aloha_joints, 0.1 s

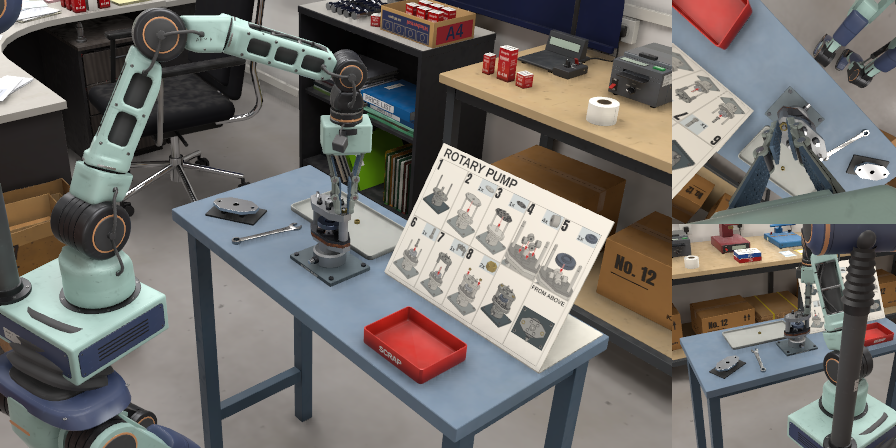R joints 3 25 -37 90 15 71 94, 461 -252 170, -1 0 -100, -69 73 0, 12. Torso joints 286. Base. Camera -782 -1147 981, 70 52 -49, 60 -80 2
[0.044, 0.434, -0.652, 1.571, 0.269, 1.234, 1.643, 0.09, 0.286, 0.000, 0.000, 0.000]

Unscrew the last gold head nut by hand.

[0.119, 0.411, -0.546, 1.574, 0.222, 1.221, 1.171, 0.05, 0.286, 0.000, 0.000, 0.000]
